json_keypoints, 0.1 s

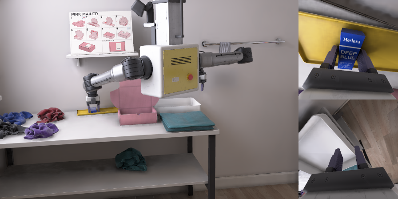R 218 -489 144, -1 0 -100, -86 -51 0, 34. L 676 117 20, 0 0 -100, -47 -88 0, 55. Base. Camera -1405 1328 591, 75 -63 -21, -64 -76 -3
{"right": {"points": [218.9, -489.4, 264.0, 241.6, -475.2, 143.9, 195.0, -503.0, 144.1]}, "left": {"points": [675.6, 117.4, 139.7, 658.1, 83.8, 19.8, 693.7, 150.2, 19.7]}, "base": [0.0, 0.0, 0.000]}

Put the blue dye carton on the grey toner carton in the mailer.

{"right": {"points": [219.1, -489.3, 264.0, 241.9, -475.1, 143.9, 195.2, -502.9, 144.1]}, "left": {"points": [675.7, 117.3, 140.0, 659.1, 85.0, 20.0, 693.2, 148.8, 19.9]}}
